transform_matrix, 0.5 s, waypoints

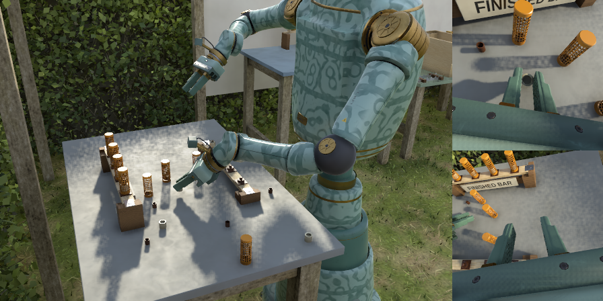R 429 -259 222, 74 18 -65, 22 -97 -2, 38. L 534 18 34, 66 -38 -64, -50 -87 1, 17. Base. Camera 740 1080 661, -28 -86 -44, -95 31 0
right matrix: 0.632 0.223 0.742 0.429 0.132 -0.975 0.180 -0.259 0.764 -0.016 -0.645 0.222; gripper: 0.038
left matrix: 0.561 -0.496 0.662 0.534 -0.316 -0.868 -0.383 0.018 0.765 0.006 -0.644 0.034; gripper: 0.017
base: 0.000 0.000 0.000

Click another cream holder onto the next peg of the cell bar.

left matrix: 0.529 -0.577 0.622 0.476 -0.367 -0.817 -0.445 -0.025 0.765 0.007 -0.644 0.097; gripper: 0.000
